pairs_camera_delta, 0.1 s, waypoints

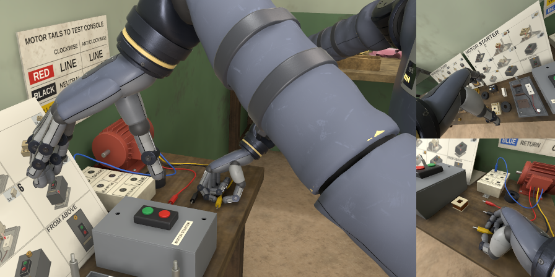R 25 150 920, -10 99 -11, -98 -8 17, 5, tips 17 32 106, 18 60 107, 6 44 74, -10 41 66, -21 39 59. L -115 33 451, 0 92 39, 100 2 -3, 96, tips 15 12 123, 21 -106 124, 4 -106 125, -13 -107 122, -28 -104 102. Base. Camera 1275, 1 -92 -39

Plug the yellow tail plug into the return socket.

R: position x=+0 y=+1 z=+1 rotation rx=+0.3 ry=-0.1 rz=+0.2 grip=-1 thumb thumb_x=+0 thumb_y=+3 thumb_z=+0 index index_x=+0 index_y=-2 index_z=+0 middle middle_x=+0 middle_y=+0 middle_z=-1 ring ring_x=+0 ring_y=+0 ring_z=+0 little little_x=+0 little_y=+0 little_z=+0 | L: position x=+0 y=+1 z=-1 | base forward=+0 left=+0 turn_left=+0.1
